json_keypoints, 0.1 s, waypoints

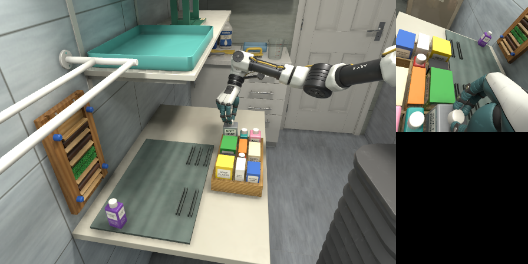R 434 -514 151, -6 11 -99, 58 81 6, 15, tips 14 30 124, 24 60 125, 5 60 125, -10 43 56, -22 42 51. Base. Camera 490 442 696, 7 -84 -54, -100 -7 -2
{"arm": {"points": [440.6, -527.5, 269.9, 423.4, -528.7, 149.9, 443.8, -500.1, 151.8], "thumb": [14.0, 29.9, 124.1], "index": [23.5, 60.2, 125.2], "middle": [5.4, 60.0, 125.3], "ring": [-10.1, 42.7, 55.7], "little": [-21.8, 41.6, 50.7]}, "base": [0.0, 0.0, 0.000]}

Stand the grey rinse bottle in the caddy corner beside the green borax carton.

{"arm": {"points": [435.7, -522.3, 254.4, 422.3, -517.2, 134.8, 434.5, -500.1, 136.0], "thumb": [15.4, 45.7, 119.2], "index": [22.0, 51.8, 122.3], "middle": [5.4, 52.3, 122.0], "ring": [-9.5, 41.4, 56.5], "little": [-21.4, 41.6, 50.7]}, "base": [0.0, -0.1, 0.000]}
